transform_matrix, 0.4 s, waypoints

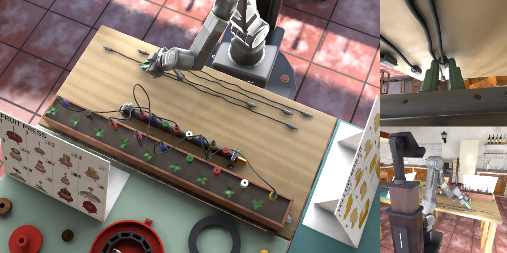R 366 -335 19, -6 -71 -70, 100 -8 0, 15. Base. Camera 1107 190 1519, -34 -16 -92, -36 93 -3
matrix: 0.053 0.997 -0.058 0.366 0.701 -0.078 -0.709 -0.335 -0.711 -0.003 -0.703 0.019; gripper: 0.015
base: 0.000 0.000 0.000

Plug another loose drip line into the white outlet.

matrix: 0.164 0.985 -0.045 0.370 0.744 -0.154 -0.650 -0.332 -0.647 0.073 -0.759 0.045; gripper: 0.000
